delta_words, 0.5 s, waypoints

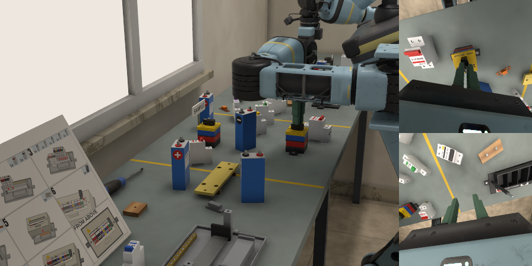R 375 407 1892, -1 100 0, 45 1 89, 33. L 285 513 1541, -1 100 0, -73 -1 -68, 8. Base. Camera 1470, -1 34 94, 100 2 0

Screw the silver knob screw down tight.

R right 0 L right 1 tipnear 1 cw 63 close 8 B500500500
